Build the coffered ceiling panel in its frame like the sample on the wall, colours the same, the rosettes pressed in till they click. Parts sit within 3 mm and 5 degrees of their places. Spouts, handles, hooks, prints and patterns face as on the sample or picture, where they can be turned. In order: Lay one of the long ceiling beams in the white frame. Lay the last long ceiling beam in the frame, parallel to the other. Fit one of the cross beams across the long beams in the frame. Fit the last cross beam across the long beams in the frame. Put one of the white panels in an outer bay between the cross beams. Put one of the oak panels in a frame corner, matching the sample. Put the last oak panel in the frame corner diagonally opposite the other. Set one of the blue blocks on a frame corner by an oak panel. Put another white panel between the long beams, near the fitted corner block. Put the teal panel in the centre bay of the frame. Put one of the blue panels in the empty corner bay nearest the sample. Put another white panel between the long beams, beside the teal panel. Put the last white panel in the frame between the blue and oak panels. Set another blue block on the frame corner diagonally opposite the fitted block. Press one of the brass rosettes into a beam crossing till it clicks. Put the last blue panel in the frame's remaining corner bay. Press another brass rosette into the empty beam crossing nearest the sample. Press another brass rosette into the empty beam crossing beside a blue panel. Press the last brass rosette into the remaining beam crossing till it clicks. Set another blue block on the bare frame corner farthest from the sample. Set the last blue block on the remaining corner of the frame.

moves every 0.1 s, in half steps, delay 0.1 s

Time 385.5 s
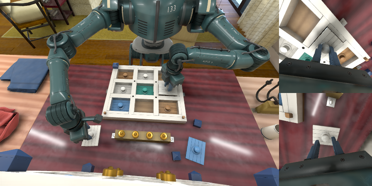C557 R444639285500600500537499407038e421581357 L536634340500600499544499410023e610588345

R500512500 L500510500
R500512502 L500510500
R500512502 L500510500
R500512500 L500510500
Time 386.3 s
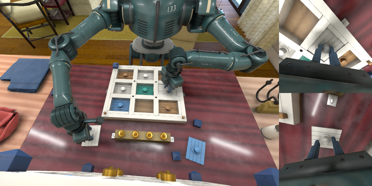C557 R444644285500600500537500407038e421583357 L536638341500600499544499410023e611590345

R500510500 L500510500
R500508500 L500510500
L500510500
L500512500
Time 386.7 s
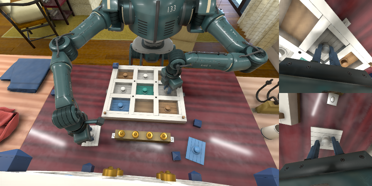C557 R444646285500600500537499407038e421584357 L536640340500600499544499410023e611591345

L500512500
hold
hold
hold
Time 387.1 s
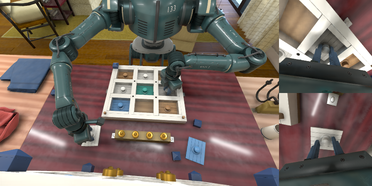C557 R444646285500600500537499407038e421584357 L536642340500600499544499410023e611591345

R500500500500500498462 L500500500502498500510
hold
L500500500500500500500
hold
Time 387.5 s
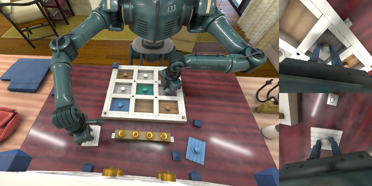C557 R444646285501600500537499407023e421584357 L536642340500600500545500411033e611591345

hold
hold
R500492500 L500492500
R500472500 L500474500
R508448503500494500500 L503458496
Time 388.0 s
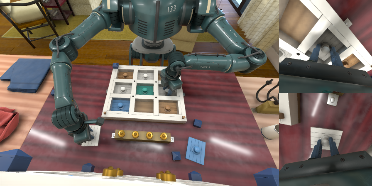C557 R444645285501600500537499407022e421583357 L536641340500600499545499411033e611590345

R524430513500480500500 L507452491500496500500
R545428524500466500500e494460503 L522458473500488500514e504486503
R564444535500452500500 L542470445500476500500e532482514
R577464542502442500500 L559482421500466500500e544482522
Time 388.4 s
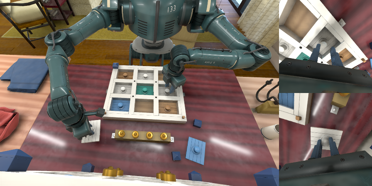C557 R451631288501600499553499415022e419575358 L539632336500600499550499413040e614586346

R583480547502438500500 L569490408500460500500e538482521
R585492547500438500500 L573500405500458500500
R585498545500438500500 L573502403500458500500
R587498546500438498500 L571508406498458500500
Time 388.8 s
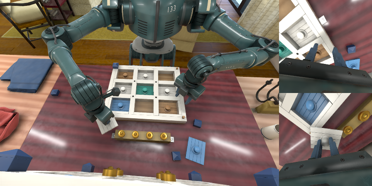C557 R468628299501600500585499447022e420574357 L554630317500600500573500432047e621584350

R587500548500436498500 L568518410498458498500
R585500547500438500500 L559528423498462498500
R585502545500438500500 L537538448500472500500
R587506546502440500500 L518536474500482500500
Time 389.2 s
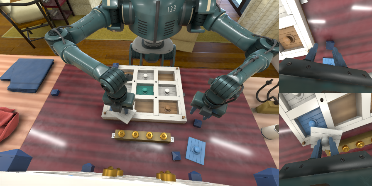C557 R487627309501600500600499491022e426574353 L567634300500600500590500456047e622586351

R585510547502446500500 L505520491
R573518542500458498500 L500506498498498500500
R551526529500474498500
R528528516500488500500
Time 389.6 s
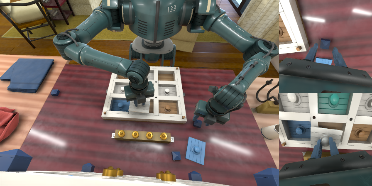C557 R503630318501600500596499527022e434576349 L569638298500600500592500461047e622587351

R509516505500496500500
hold
hold
R500500500
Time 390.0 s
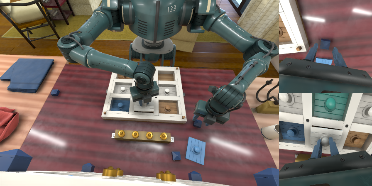C557 R505633319501600501595499531022e435577349 L569638298500600500592500461047e622587351

R500502500 L500500500500498500500
R500506500 L498504500500494500500
R500510500498502500500 L498508500500494500500
R502512500 L498512500
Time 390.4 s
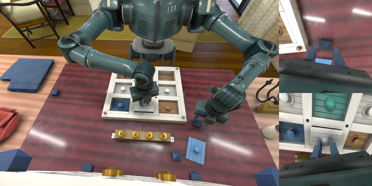C557 R505634319501600501595499530022e435578349 L569639298500600500593500463047e621588351

R500512500 L500512500
R500510500 L500510500
R500510498 L500510500
R500512500 L500510500
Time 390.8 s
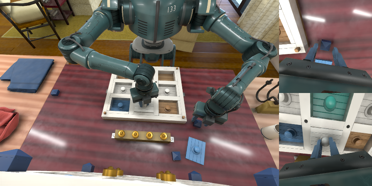C557 R505637319501600500596499530022e435579349 L569641297500600500593500464047e621589351

R500512500 L500510500
R500512500 L500510500
R500510500 L500510500
R500510500 L500512500
